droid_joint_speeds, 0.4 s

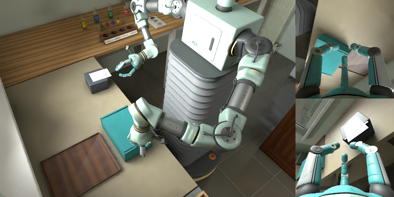R joints 14 73 -89 129 -35 -90 -52, 352 -359 100, 96 -6 -28, -29 -30 -91, 30, tips 0 -23 147, 20 12 147, -20 11 146. L joints 68 30 -67 90 116 -126 -21, 538 172 170, 0 1 -100, 50 87 1, 35, tips 0 26 147, 22 -13 147, -22 -13 146. Torso joints 448. Base. Camera 789 549 989, -39 -54 -75, -83 56 2

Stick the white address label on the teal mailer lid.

[0.11, 0.12, -0.11, -0.10, -0.01, 0.15, -0.91, 0.79, 0.000, 0.000, 0.000, 0.000, 0.000, 0.000, 0.000, 0.000, 0.000, 0.00, 0.00, 0.00, 0.00, 0.00, 0.00, 0.00, 0.75, 0.000, 0.000, 0.000, 0.000, 0.000, 0.000, 0.000, 0.000, 0.000, 0.000, 0.000, 0.000, 0.000]
